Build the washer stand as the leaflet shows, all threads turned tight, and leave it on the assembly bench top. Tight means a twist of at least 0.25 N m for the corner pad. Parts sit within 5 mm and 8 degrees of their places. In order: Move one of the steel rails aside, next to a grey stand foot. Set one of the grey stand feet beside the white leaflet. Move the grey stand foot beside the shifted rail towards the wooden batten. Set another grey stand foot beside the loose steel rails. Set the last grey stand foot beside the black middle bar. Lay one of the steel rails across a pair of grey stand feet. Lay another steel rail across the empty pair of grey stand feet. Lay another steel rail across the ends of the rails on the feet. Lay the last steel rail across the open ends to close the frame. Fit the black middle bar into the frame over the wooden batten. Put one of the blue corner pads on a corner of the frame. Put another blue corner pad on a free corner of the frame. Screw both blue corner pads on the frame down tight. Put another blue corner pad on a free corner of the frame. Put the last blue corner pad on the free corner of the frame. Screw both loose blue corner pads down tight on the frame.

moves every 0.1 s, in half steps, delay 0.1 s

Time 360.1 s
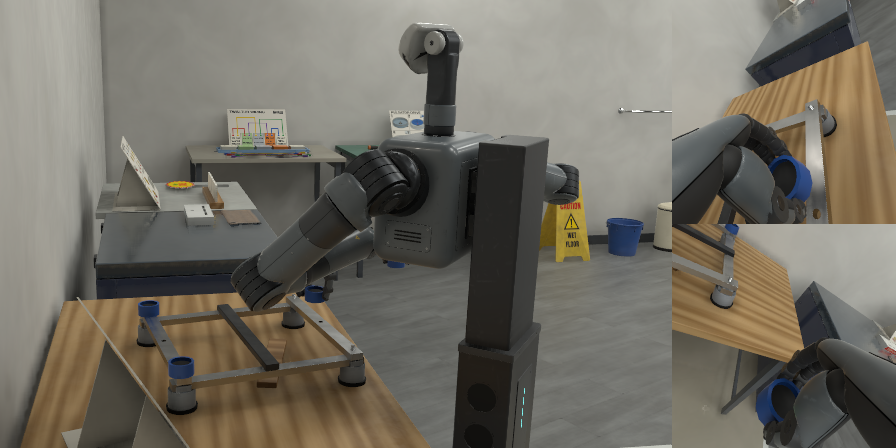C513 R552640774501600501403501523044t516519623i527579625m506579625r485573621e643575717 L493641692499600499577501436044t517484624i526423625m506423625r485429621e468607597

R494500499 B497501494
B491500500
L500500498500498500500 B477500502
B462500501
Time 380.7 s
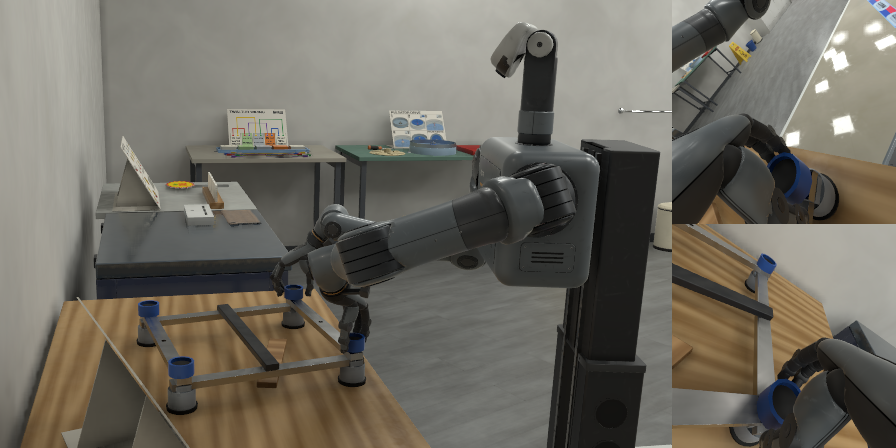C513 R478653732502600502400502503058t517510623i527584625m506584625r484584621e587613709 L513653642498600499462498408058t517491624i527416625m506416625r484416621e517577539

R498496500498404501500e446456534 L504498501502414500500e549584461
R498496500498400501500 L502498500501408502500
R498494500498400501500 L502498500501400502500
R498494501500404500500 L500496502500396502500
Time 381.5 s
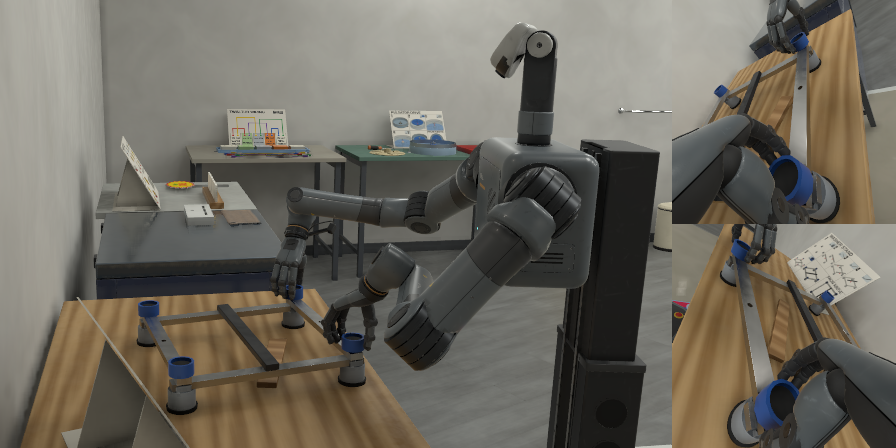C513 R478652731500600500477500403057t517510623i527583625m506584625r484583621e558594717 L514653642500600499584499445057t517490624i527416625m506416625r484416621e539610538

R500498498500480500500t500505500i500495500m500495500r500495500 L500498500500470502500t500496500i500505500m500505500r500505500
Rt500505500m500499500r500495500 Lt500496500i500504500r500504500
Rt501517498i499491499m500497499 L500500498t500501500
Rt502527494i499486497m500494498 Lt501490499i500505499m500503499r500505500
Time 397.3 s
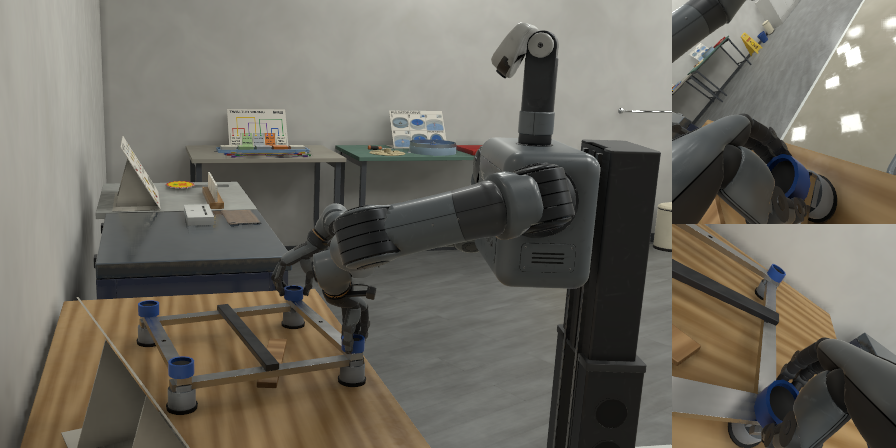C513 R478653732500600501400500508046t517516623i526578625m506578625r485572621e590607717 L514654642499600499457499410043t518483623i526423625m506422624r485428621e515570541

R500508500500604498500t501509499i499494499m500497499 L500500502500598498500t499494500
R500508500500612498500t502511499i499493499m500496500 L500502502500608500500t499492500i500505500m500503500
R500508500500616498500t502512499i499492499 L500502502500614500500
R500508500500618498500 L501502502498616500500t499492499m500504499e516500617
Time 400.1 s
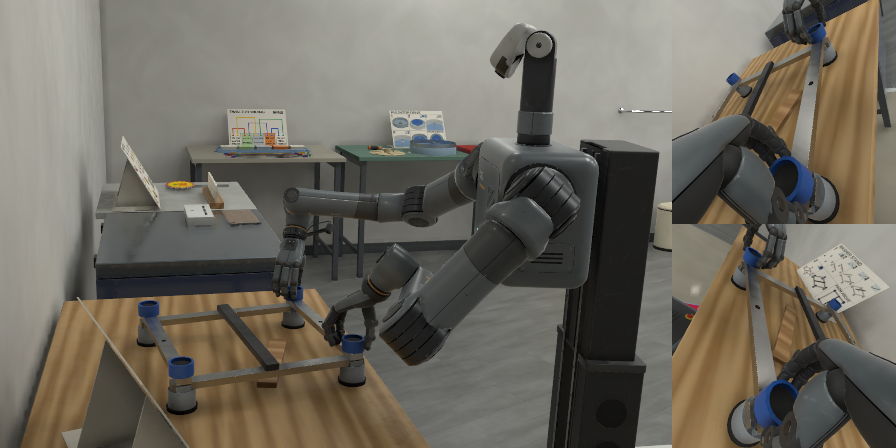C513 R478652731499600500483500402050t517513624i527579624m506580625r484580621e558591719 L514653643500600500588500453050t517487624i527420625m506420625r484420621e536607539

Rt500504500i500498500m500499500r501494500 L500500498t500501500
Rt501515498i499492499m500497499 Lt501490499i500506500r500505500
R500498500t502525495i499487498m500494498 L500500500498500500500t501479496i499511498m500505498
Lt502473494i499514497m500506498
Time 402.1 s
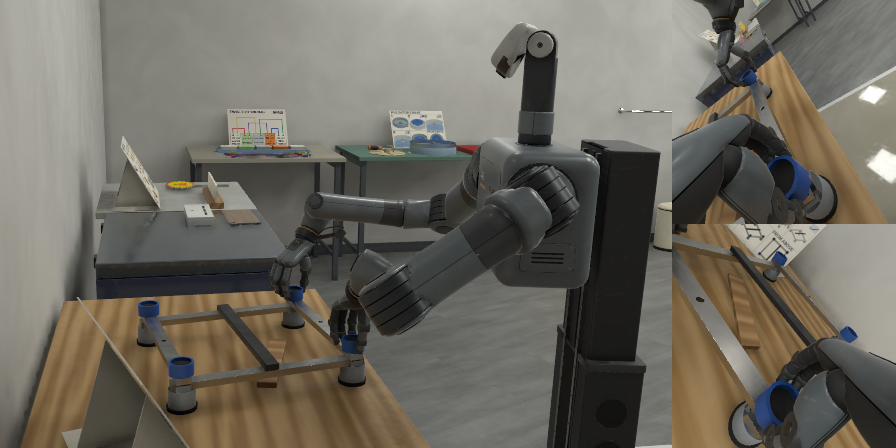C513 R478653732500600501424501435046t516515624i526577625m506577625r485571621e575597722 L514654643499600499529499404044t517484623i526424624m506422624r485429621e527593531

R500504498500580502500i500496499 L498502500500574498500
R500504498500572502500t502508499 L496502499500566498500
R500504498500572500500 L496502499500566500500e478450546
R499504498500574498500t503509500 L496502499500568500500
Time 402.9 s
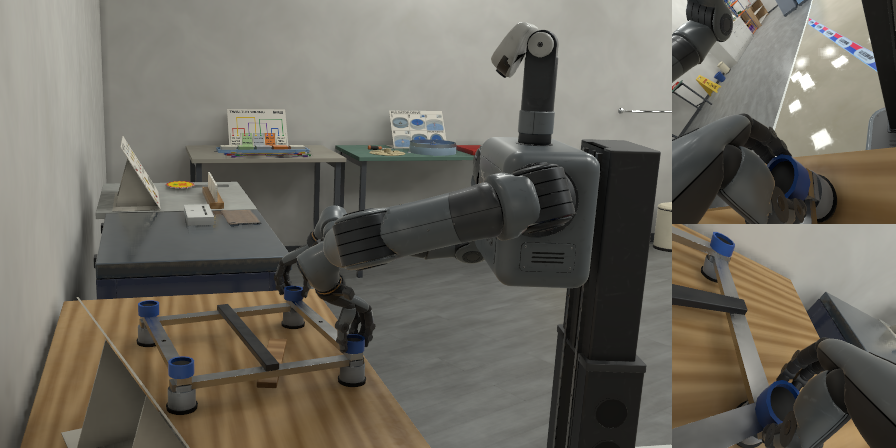C513 R478653731500600500413500550045t516516623i526577624m506578625r485571621e589612711 L514654642499600500425499434044t517484623i526424625m506422625r485429621e515572548

R499506498502616499500 L500504502500614498500i500504499
R499506498500616498500 L500504502500614500500t499494500
R499506498501612496500t501506500i500496500m500497500 L501502502498606500500t500496500i500502500m500502500e525496605
R499506498501594496500t500502500i500499500m500499500 L501502502498588500500t500499500i500501500m500501500
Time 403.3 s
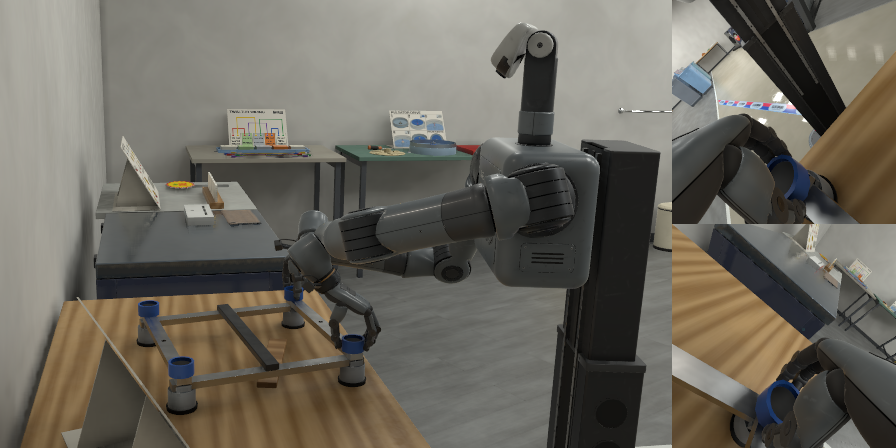C513 R478653731499600500480500598045t516516623i526577625m506578624r485571621e575620696 L514654642499600501400499510044t517484623i526424624m506423625r485429621e517576569

R501506496501558496500t500499500i500501500m500501500r500501500 L501504502498554500500t500500499i500499500m500499500r500499500
R501504496500508498500t501499500i500502500m500502500r500502500 L501502502498506500500t500501500i500498500m500498500r500498500
R500504498500458498500t501498500i500502500m500502500r500503500 L502502500498460500500t499501500i500498500m500497500r500497500
R502500500500418498500t500497500i500502500m500502500r500503500 L502500499500422500500t500502500i500497500m500497500r500497500e479504435
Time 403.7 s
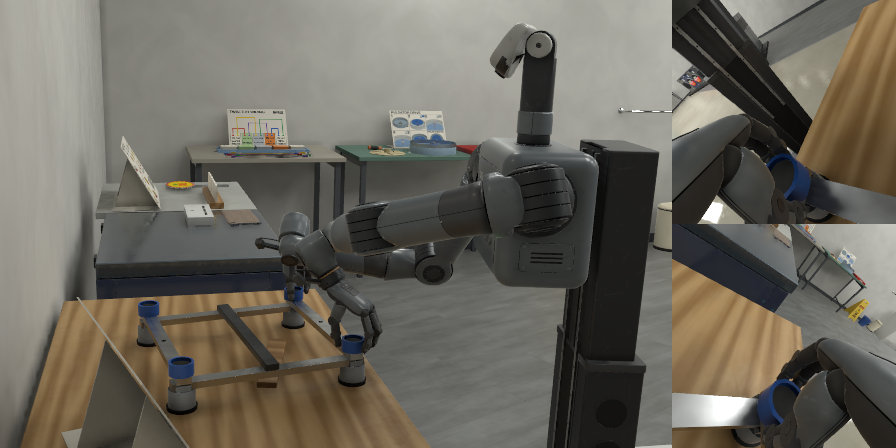C513 R478654731500600501507499600049t516515624i527580625m506580625r485572621e563620690 L514654643500600500406500533047t517486623i526422624m506422625r485427621e521575579

R502498499500396498500t500494500i500504500m500504500r499508500 L500498498500400502500t500505500i501494500m500495500r499492500
R502496499500388500500t500496500r499511500e593484566 L500496498500392500500t500504500r499489500e477496395
R502498500500388500500r499509500 L500498498500394500500r499491500
R502498500500390500500 L500498498500396500500i500499500
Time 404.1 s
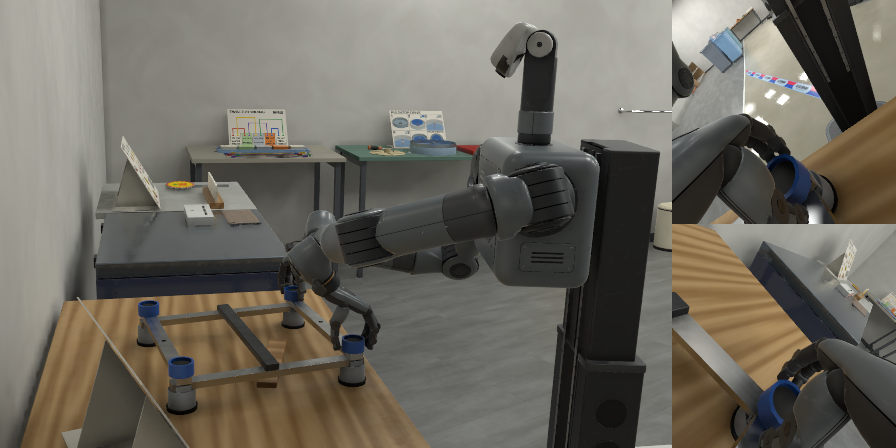C513 R478653731501600501437500577057t516510624i527583625m506583625r484582621e580619700 L514654643499600500407499462056t517490623i527416624m506417625r484418622e516575562

R500498502498394500500 L500498500502402500500e494472416
R500496502498406500500 L500498500502414500500
R500496502500418502500 L500498500502426500500
R501500502500424502500 L502498499502432499500e501478463
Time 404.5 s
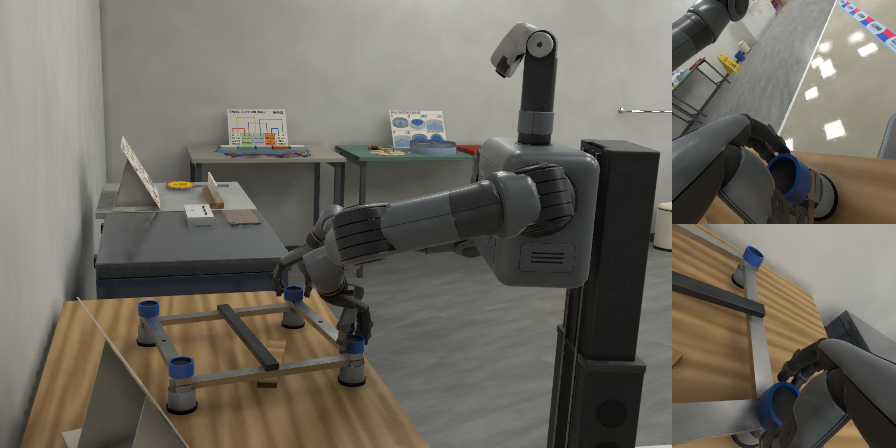C513 R477653731501600502401501515057t516510624i527583625m506584625r484584621e590609714 L513654643499600499452499412057t517490623i527416624m506416625r484415621e514570545

R500498502498428500500 L504498499502434499500e511518455
R500496502498430500500 L504498501502436500500
R500498502498422500500 L504498501500430500500
R500498502500410500500 L500498500500416500500
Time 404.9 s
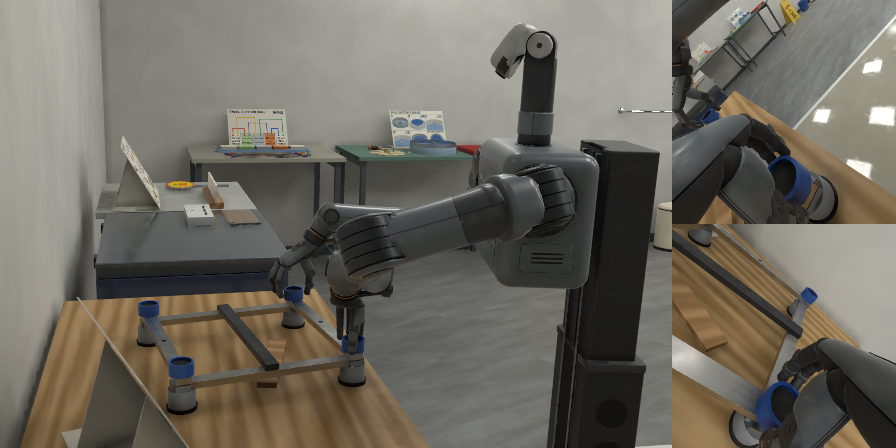C513 R478653731500600502408501462057t516510624i527583625m506584625r484584621e587600722 L514653643499600499499499400057t517490623i527416624m506416625r484415621e516572536

R498496501500402500500 L500500500500404502500
R500496502498402500500 L500500502501396502500
R500496500498416500500t500507500i500495500m500494500r500494500 L498498501501404502500t500493500i499506500m500506500r500505500
R500498498498438500500t500512500i499489500m500489500r501489500 L500498500500424502500t500488500i499512500m500511500r501511500
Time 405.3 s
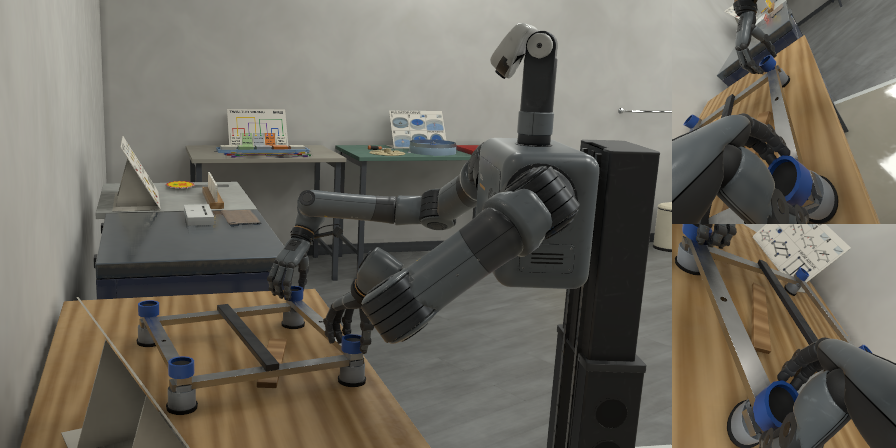C513 R477653731499600501454500411057t516510624i527583625m506584625r484584621e570594722 L514653643500600500564500423057t517490623i527416624m506416625r484416621e528596532

R500498500500462498500t500513500i499489500m500488500r501488500 L500498498498452501500t500487500i499512500m500512500r501512500
Rt500500499i500496500m500496500r500494500 Lt501500500i500504500m500504500r501507499
R499498498500496500500t501512498i500495499m500500499 L500500500500496500500t502489498i500505499m500502498
R500498498t501524495i499489497m500497498 L502500499500500500500t503476495i499511498m500505498
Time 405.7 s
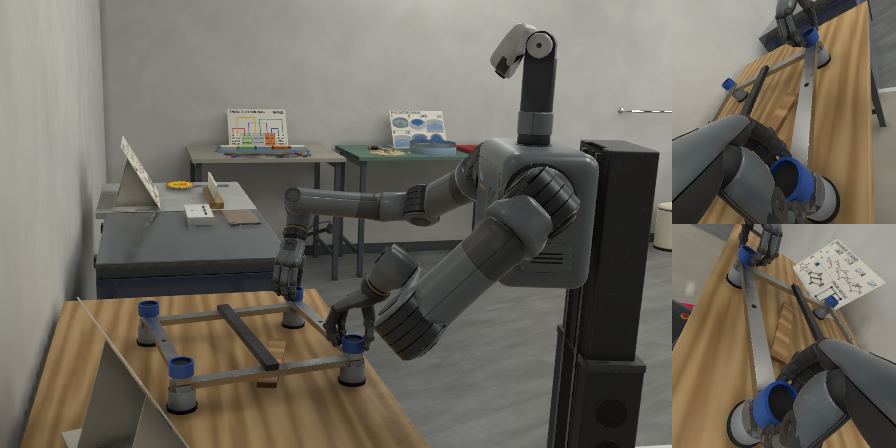C513 R477652731499600500476500403047t517513624i526577625m506576625r485573621e559591720 L514653643499600499583500445047t516486624i526423625m506423625r485427621e534605538

Rt502534492i499484496m500494498 L502500499t503466491i499516496m500508497r500499500
Rm500493498 Lt503468492
Rt504534491i498480496m500490498r500497500 Lt503467491i498519496m500511497r500502500
R499500496 L498502500m500512497
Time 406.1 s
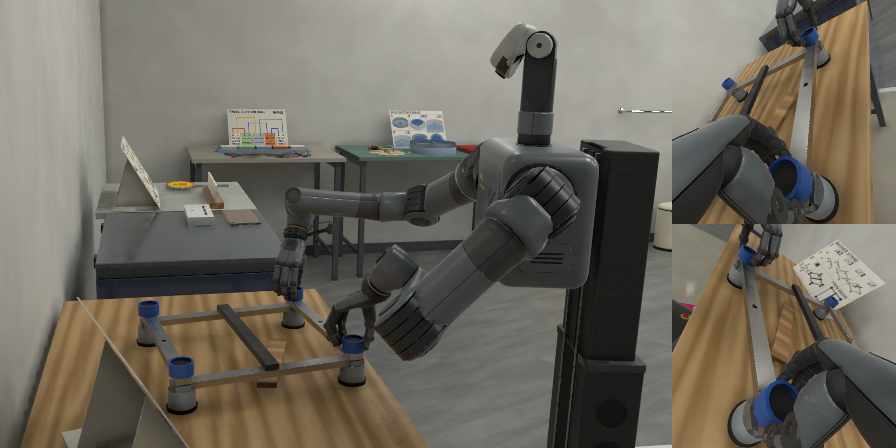C513 R478652732499600500476500403044t515516623i526577625m506577624r485573621e559591720 L514653643499600499583500445044t516483623i526423624m506422624r485427621e534605538

R499504498 L498506500
R499506498500508498500 L500506500500510500500
R499506498500524498500 L498506500500526500500e487478485
R499504498500546500500 L498506500500548500500
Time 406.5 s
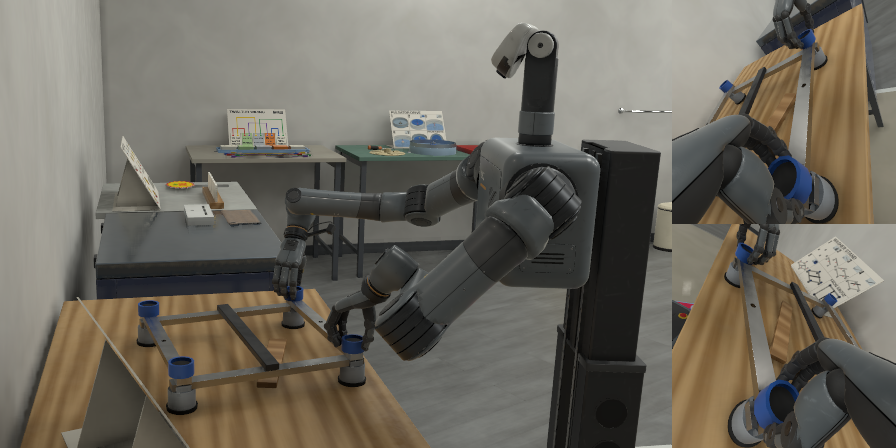C513 R478653732500600501472501404044t515516623i526577625m506576624r485570621e559591719 L514653643499600499581501441043t515483623i526423624m506423624r485429621e534605538

R499506498500570500500 L498506500500570500500
R499506498498586500500 L498506500500584500500
R499506498498594500500 L498506500500586498500t506468491
R499504498498588500500 L498506500500574498500e450410504
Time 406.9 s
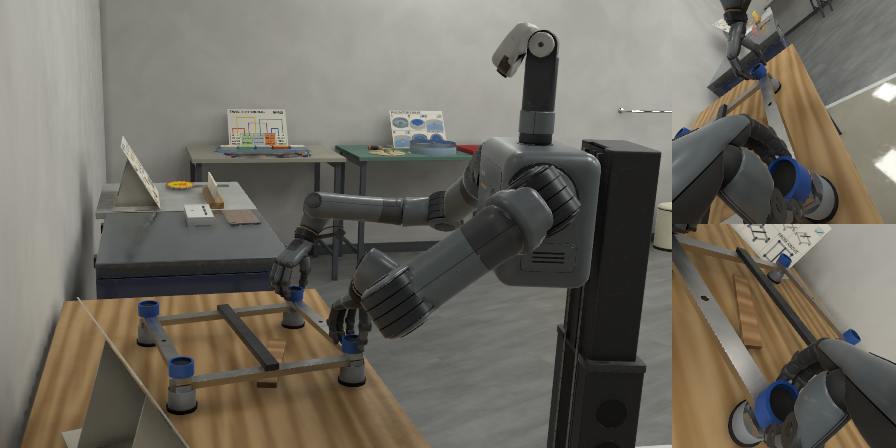C513 R478653732500600501427501431044t515516623i526577625m506576624r485570621e574595723 L514653643498600499541500409043t515483623i526423624m506423624r485429621e527594532

R499504498500570502500t507534491e559520496 L498504500500558498500
R499504498500552502500 L500504502500544498500
R498504500500540500500 L500506502500536498500
R498504500498536500500 L500506500500534498500
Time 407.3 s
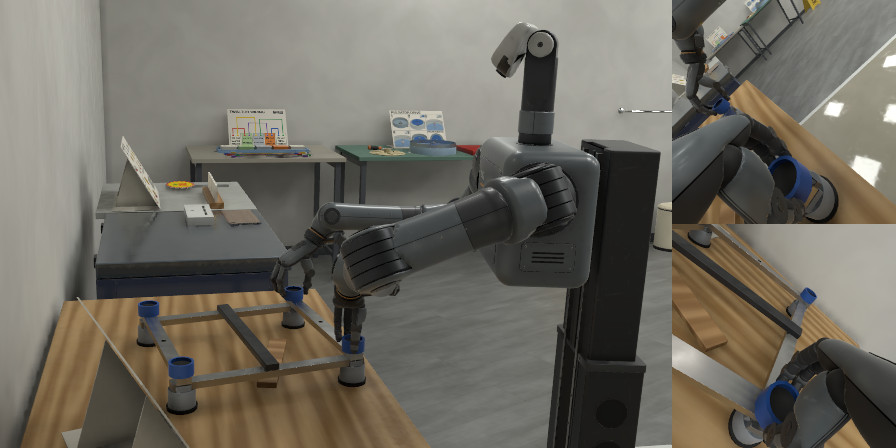C513 R478653732500600501404500472044t516516623i526576625m506576624r485570621e587599723 L514653643499600499502500400043t516483623i526423624m506423624r485429621e518577534

R499504498498534500500 L502506500500534500500
R499504498500534500500 L500506500500534500500
R499504498500534500500 L500506500500534498500
R498504500500534500500 L500506500500534498500
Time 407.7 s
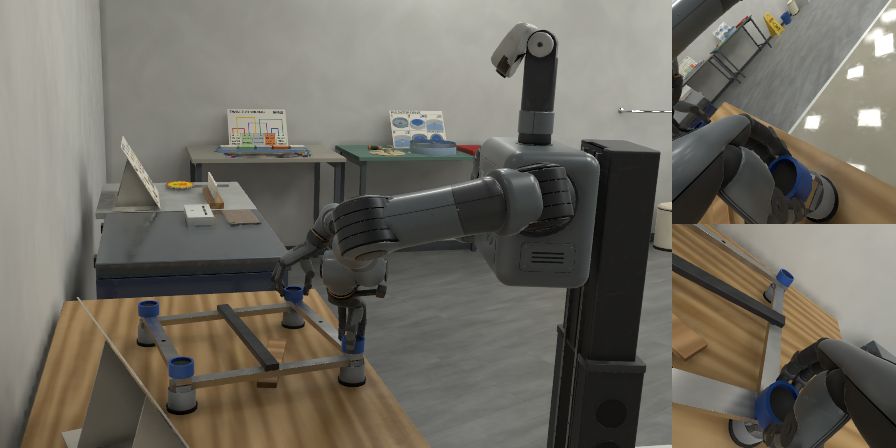C513 R478653732500600501400500496044t516516623i526576625m506576625r485570621e590601721 L514653643499600500477499403043t517483623i526423624m506423624r485429621e514566540

R498504500500534500500 L502506500500534498500
R499504498500534500500 L502506500500534500500
R499504498500534500500 L502506500500534500500
R500504500498534500500 L502506500500534498500
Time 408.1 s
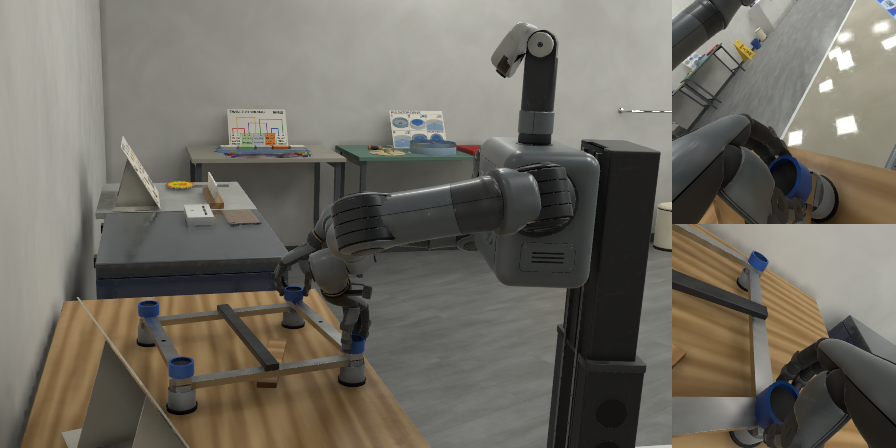C513 R478653732500600501403500523044t515516623i526576625m506577625r485570621e591607716 L514653643498600500452499412043t518483623i526423624m506423624r485429621e514566545

R500504500498534500500t508534491m500489497 L502504500500534498500
R500504500500534500500 L504504501500534498500e501516521
R500504498500536500500 L504506501500534498500
R500504498500536500500 L504504501500536498500
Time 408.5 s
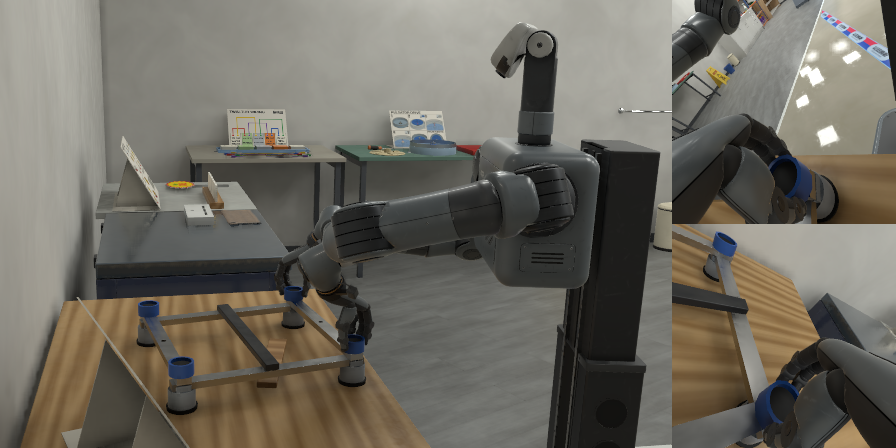C513 R478653732500600501410500543044t515516623i526576625m506577624r485570621e590610713 L514653643499600500435499424043t518483623i526423625m506423624r485429621e514569547

R500504498500536500500 L504504501500536498500
R500504500500530498500 L504504499500530498500t501468491m500510498
R500504500500522498500 L504506499500522498500
R500504500500516500500t509533491 L504506499500516498500
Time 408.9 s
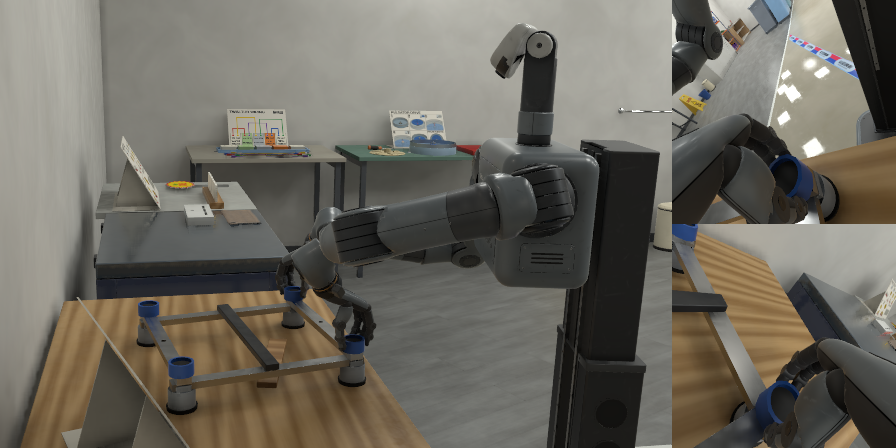C513 R478653731501600501421500562044t515517623i526576625m506577624r485570621e587614709 L513653643499600500420500440043t519483623i526422625m506423624r485429621e515572552

R502504500498514500500 L504504499500514498500
R502504500498514500500 L504504499500514498500
R500500500500500500500 L500500500500498500500t499468491
R500500500
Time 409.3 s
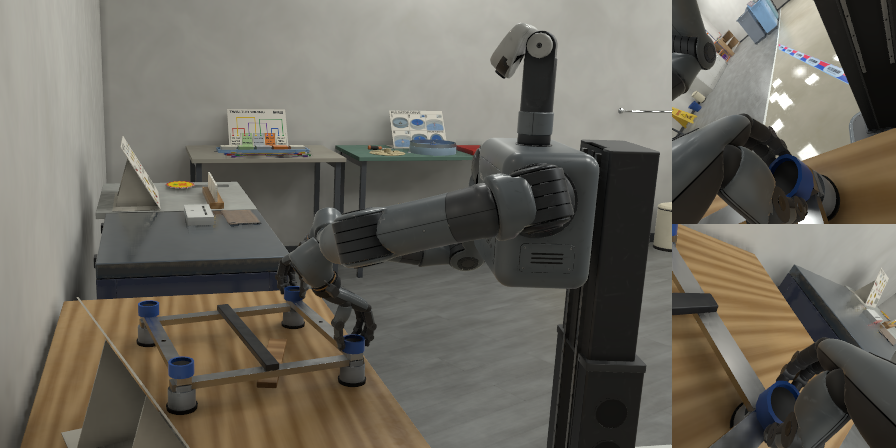C513 R478653731501600501425500566044t515517623i526576625m506577624r485570621e586615707 L513653643499600500417500444043t519483623i526422625m506423625r485429621e515573554

R500500500500498500500t510533491
hold
hold
R500504500 L500504500
R500508500500504500500 L500506502500504500500
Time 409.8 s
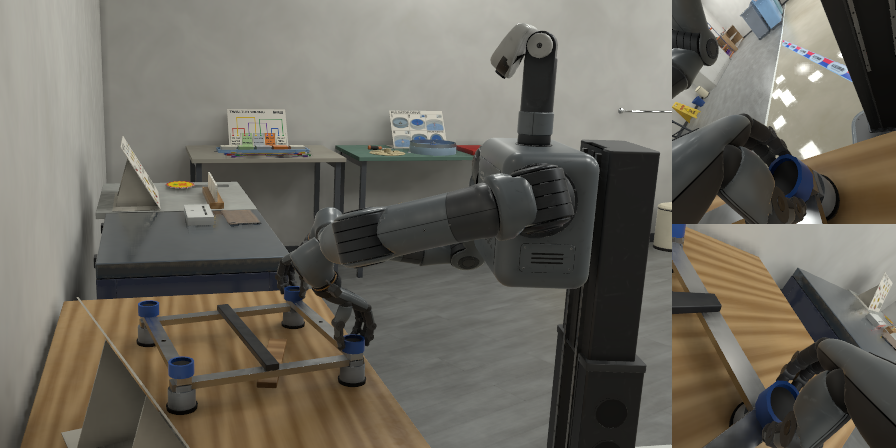C513 R478653731501600501424500565044t517517624i526576625m506577624r485570621e586615708 L513653643499600500418500443043t518483623i526422625m506423625r485429621e515573553

R500508500500516500500 L500506502500516500500
R500508500500528500500 L500506502500528498500
R500506500500534500500 L502506500500534498500
R500506502499536498500 L502504500500536500500
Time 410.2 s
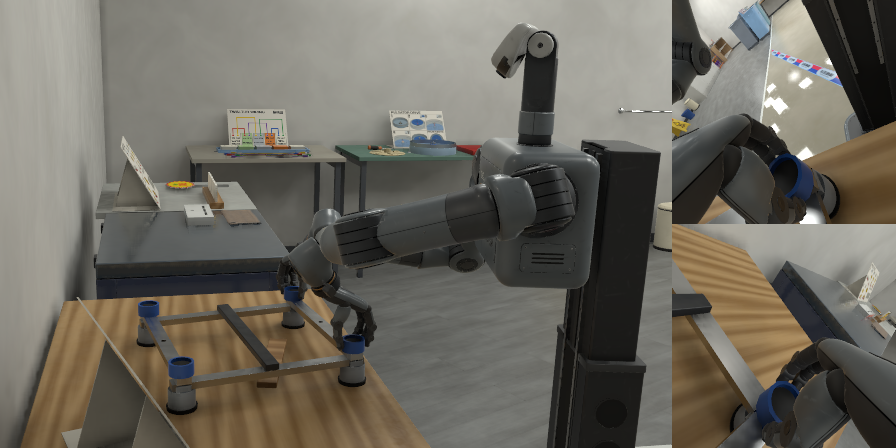C513 R478653731500600501432499573043t517517623i526576625m506577624r485570621e585616706 L513654643500600501411500453043t518482623i526422625m506424624r485429621e515574556

R500506502499538498500 L502504500498536500500
R500500500500492500500 L500500500500492500500
Lt498468491i499520496
hold
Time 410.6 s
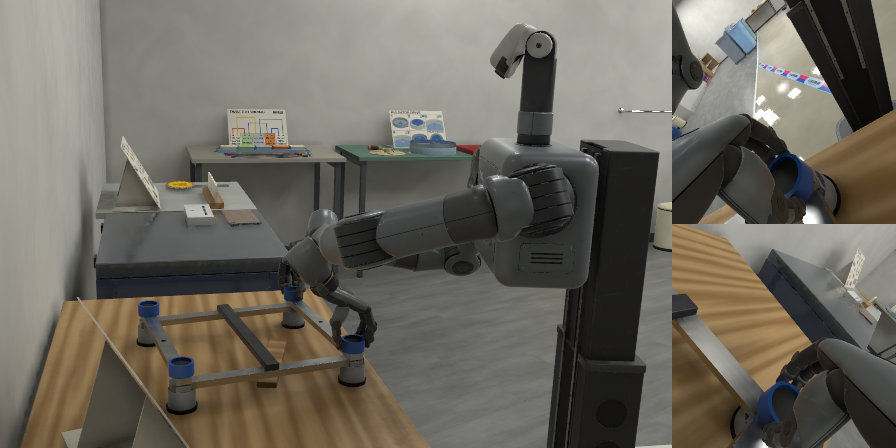C513 R478653731500600501436499576043t519517624i526576625m506577624r485570621e583617704 L513654643500600502409501458042t515482623i526423625m506424624r485429621e516576557

hold
Lt503469492
R500502500 L500500502
R500504500500502500500 L500504502
R500508500500506500500t504533491 L500506502500506500500
R498508500500516500500 L500506502500518500500
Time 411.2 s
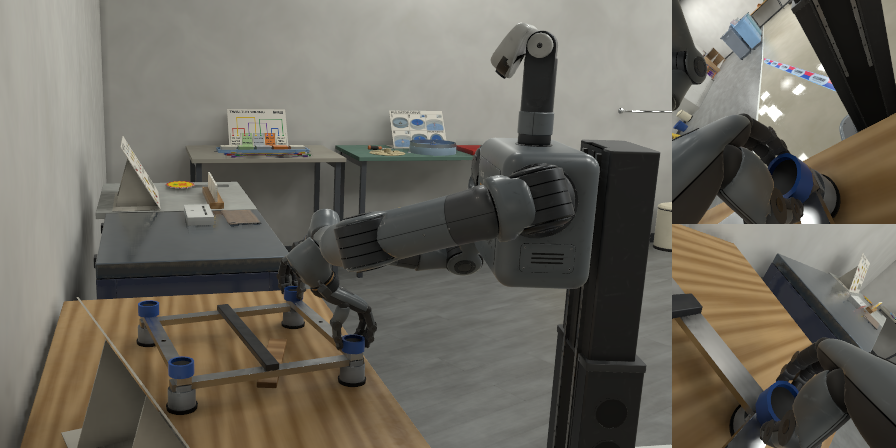C513 R478653731500600501436499577043t519517624i526576625m506577624r485570621e583617704 L513654643500600502409501458042t515482623i526423624m506424624r485429621e516576558

R498506500500528500500 L500506502498528501500
R500506500500534500500 L500506502498534501500e505498538
R500506502500534500500 L500506500498534501500
R501502502500490498500 L498500500500490500500
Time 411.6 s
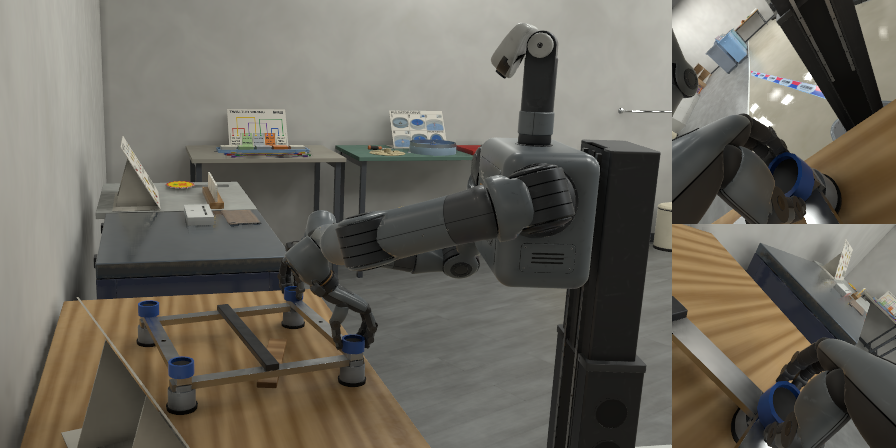C513 R477653731499600502449498586043t516517623i526575625m506578625r485570621e580619701 L513654644501600502404501473042t518482623i526422624m506425624r485429621e516576563

hold
hold
hold
Rt501531491m500487497 L500500502
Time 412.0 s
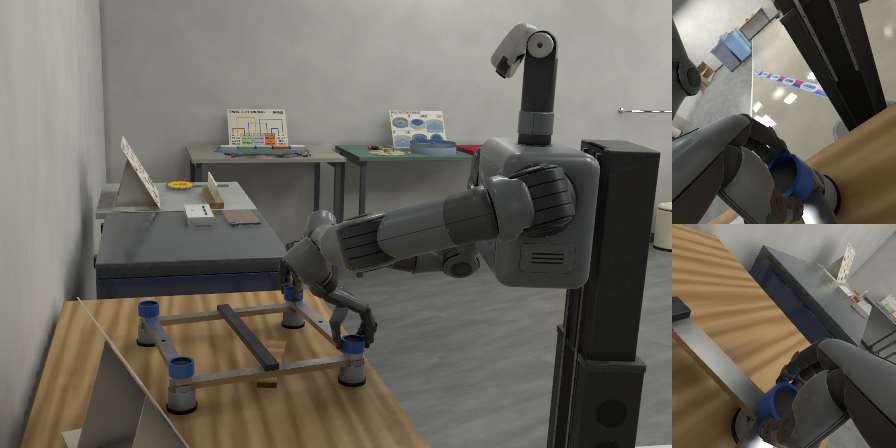C513 R477653731500600502445498583042t521518624i526575625m506578625r485570621e581619702 L513654643501600502405502468041t515481623i526422625m506424624r485429621e516577561

L500502502
R501506502 L500506502
R501508502500506500500 L500506502500506502500
R501506502500518500500 L500506502500520502500
R501506502498530500500 L500506502498530501500
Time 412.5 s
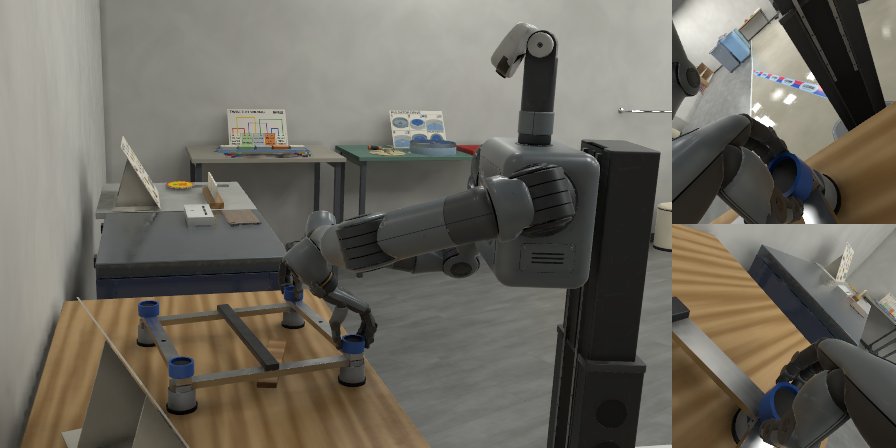C513 R477653731499600502446498584042t520518624i526575625m506578625r485570621e581619701 L513654643501600503405502469041t516481623i526422624m506424624r485429621e517577561

R501506504499534498500 L500506502498534501500
R500502502500496500500 L500500500500496500500
Ri499484496m500485496r500497499
hold
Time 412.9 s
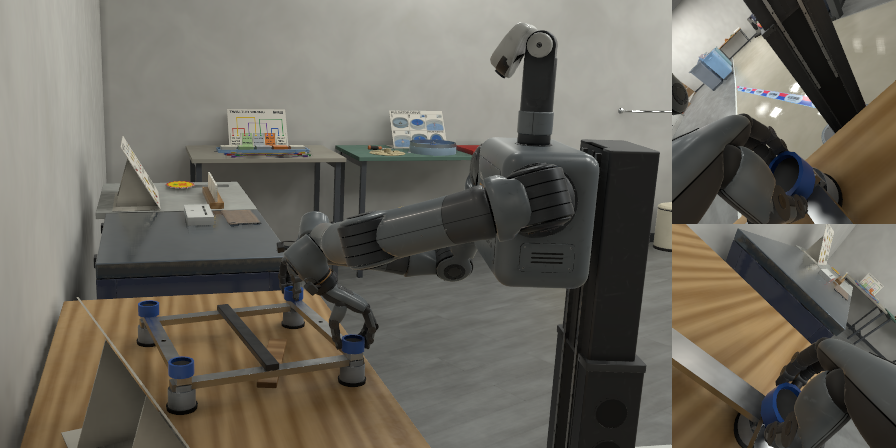C513 R476653730499600502456498590042t515518623i526574624m506579625r485571621e578620699 L513654644502600502402502479041t519481623i526422625m506425624r485429621e517577565

R501502502
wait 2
R501504502
R501506502500502500500
R501506502500514500500
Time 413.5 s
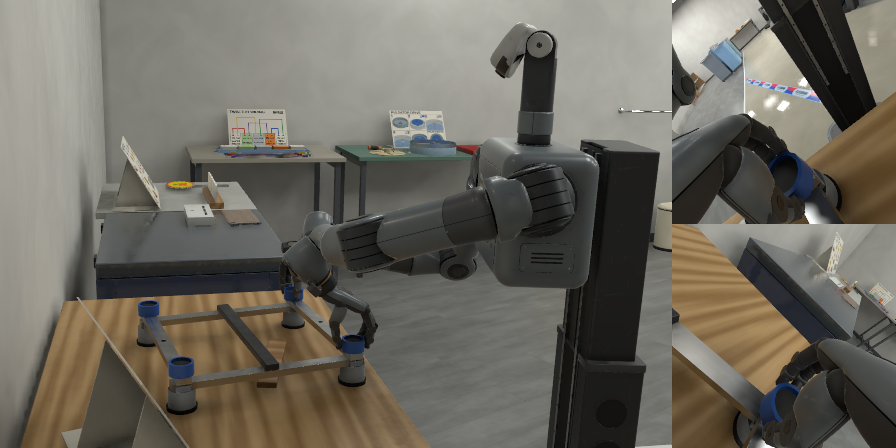C513 R477653731499600502452498588042t517517624i526574624m506578624r485569621e579619700 L513654644502600502403502476041t517481623i526422625m506424624r485429621e517577563

R501506502500526500500
R501506502500534500500
R501506504500534498500
R502498500500490500500t503530491i499487497r500495499 L500500500500500500500
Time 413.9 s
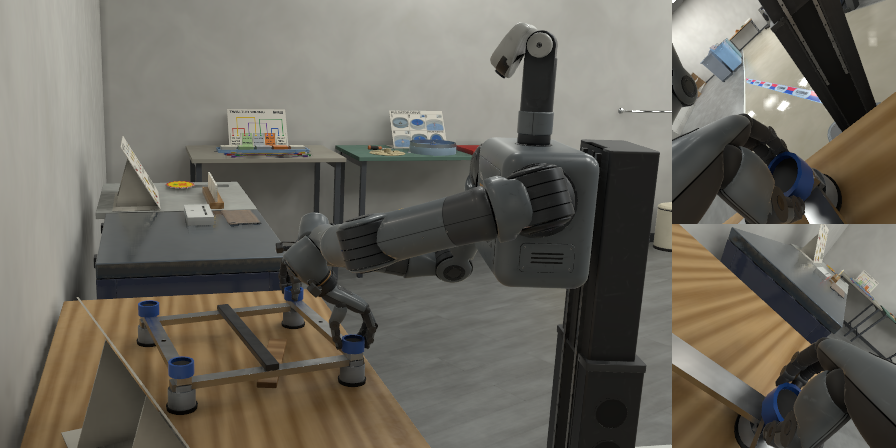C513 R476654731498600502466497594040t517519623i526572624m506578624r485570621e575620697 L513654644502600502403503476041t517481623i526422625m506424624r485429621e517577563

hold
hold
hold
Rt499529492r500497500
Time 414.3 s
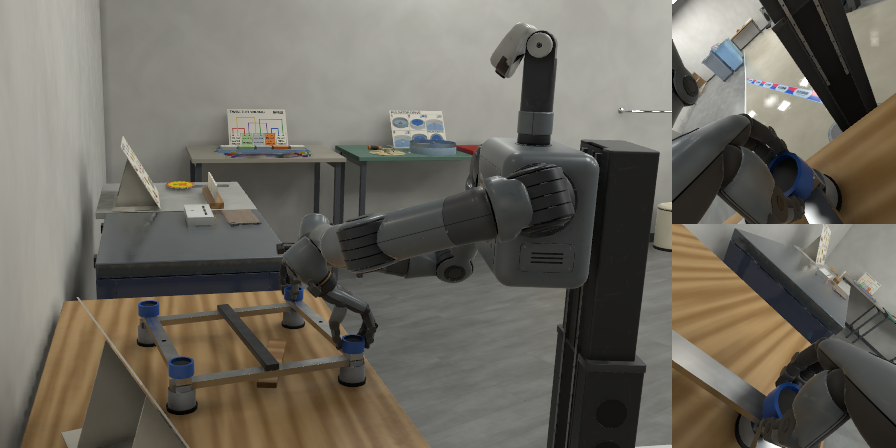C513 R476654731498600502461497592038t520520623i526572624m506577624r485569620e576620697 L513654644502600502403503475041t517481623i526422625m506424624r485429621e517578563

R502496500
R502500500
R502502500500506500500t498529492r500498499
R501502502500518500500
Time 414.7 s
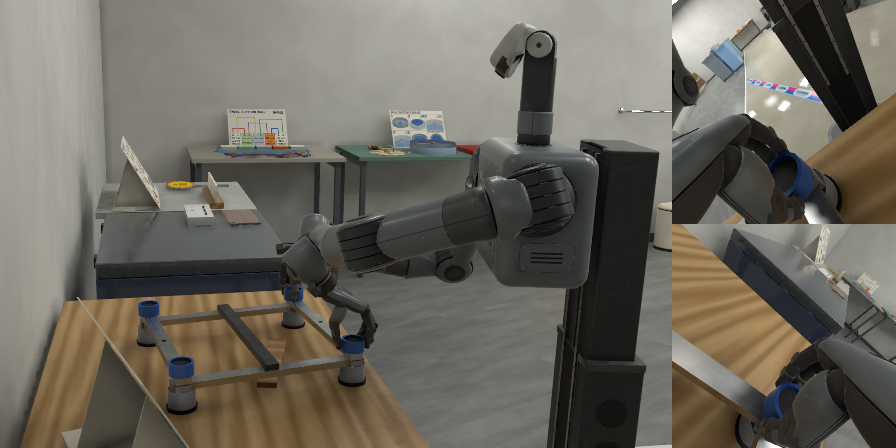C513 R476654731498600503462497592038t520520623i526572624m506577624r485570621e576620697 L513654644502600503403503475041t517481623i526422625m506424624r485429621e517578563

R501502502498528500500
R503502505498532500500r501494499
R503502505500534500500
R505502505500536500500t505529492i500490498r501494499
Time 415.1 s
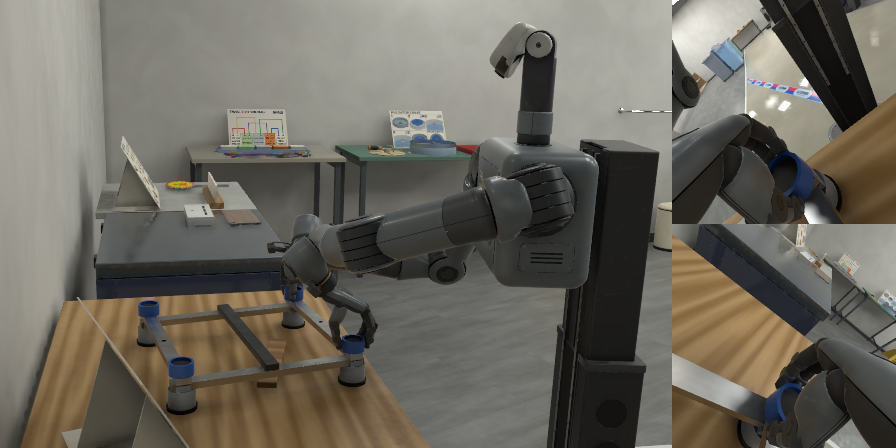C513 R475654730498600502480497598038t513519623i526570624m506578624r485572621e572621694 L513654644503600503403503475041t517481623i526422625m506424624r485429621e517578563

R507502506500534498500
R502498500500488500500t510530492i500492499r501492498 L502500500500500500500
R502498499
hold
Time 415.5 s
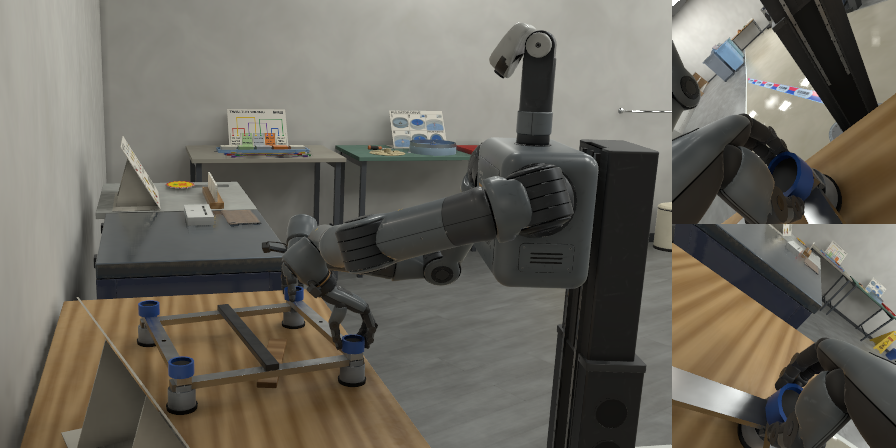C513 R476654731498600502482498598038t515519623i526570624m506578624r485571621e570621693 L513654644502600503403503475041t516481623i526422625m506424624r485429621e517578563

Ri500490497
R498500500
Rt503515497i500495499m500493499r500497499 Lt500485497i499511498m500505499
Rt501500500i500500501m500499500r500499500 L502500500t500501500i500501500m500501500
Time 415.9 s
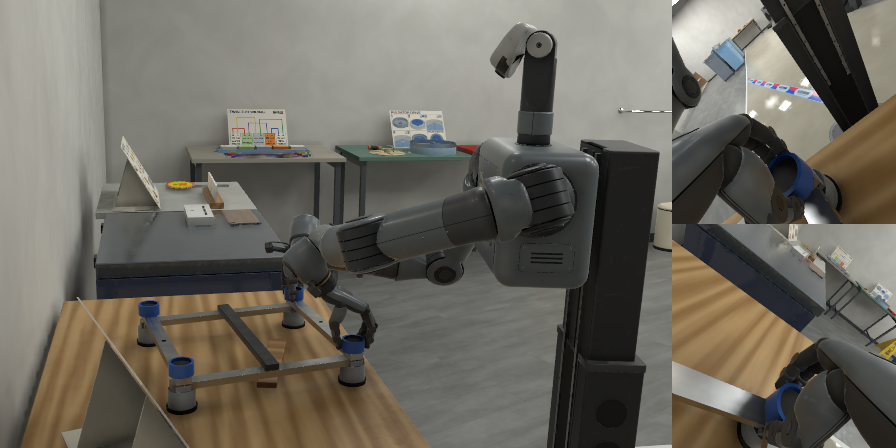C513 R476654731498600502482498598038t515519623i526570624m506578624r485571621e570621693 L513654644503600503403503475041t516481623i526422625m506424624r485429621e517578563

Rt500499500i500501500m500501500r500501500 Li500499500m500499500r500499500
Rt500499500i500502500m500502500r500502500 Lt500501500i500498500m500498500r500498500
Rt500499500i500502500m500502500r500503500 Lt500501500i500498500m500497500r500497500
Rt501498500i500503500m500503500r500503500 Lt500501500i500497500m500497500r500496500
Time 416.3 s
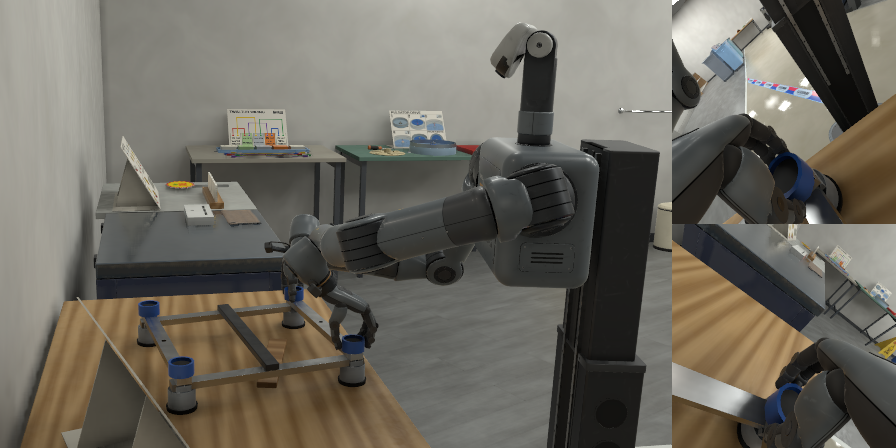C513 R475654731498600502483498599043t515516623i526572624m506580625r485573621e570621693 L513654644503600503403503475047t517484623i527420625m506422624r485427621e517578563

Rt501491500i501510500m500508500r499508500 Lt500509500i501492500m500491500r499488500
Rt502490500i501512500m500509500r499512500 Lt500509500r499488500
Rt501493500i501510500m500506500 Lt500507500i500496500m500495500
Rt501497500m500501500 Li500501500
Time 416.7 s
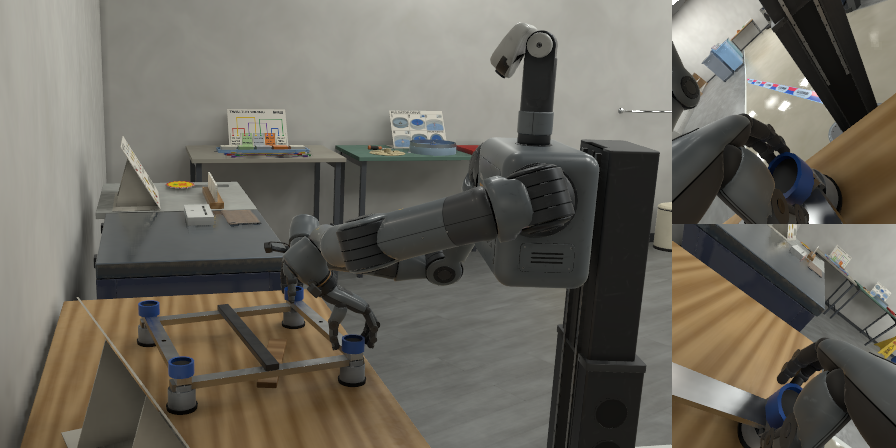C513 R475654731498600502483497599060t516509623i527582624m506588625r484583621e570621693 L513654644503600503403503475061t517492623i527413625m506414624r484416621e517578563

Rm500498500
Li500501500
hold
R502498500 L500498502
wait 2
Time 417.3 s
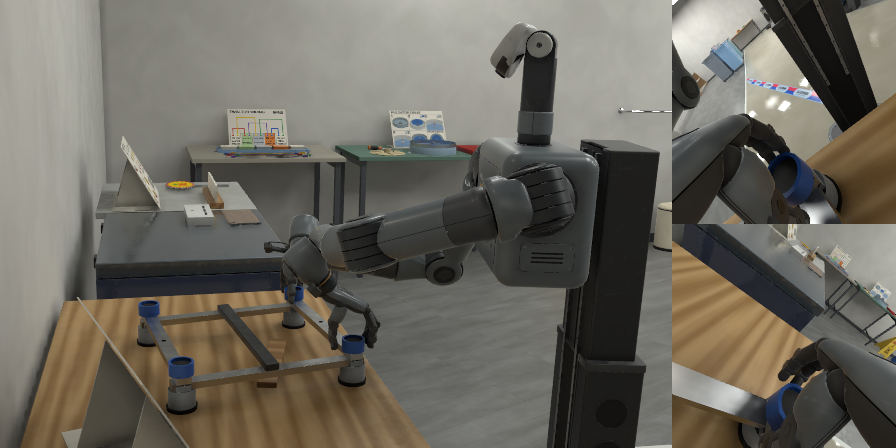C513 R475654731498600502483497599062t517507623i527585624m506586625r484586621e570621693 L513654644503600503403503475062t517493623i527414625m506414624r484414621e517578563

hold
hold
hold
R501502502
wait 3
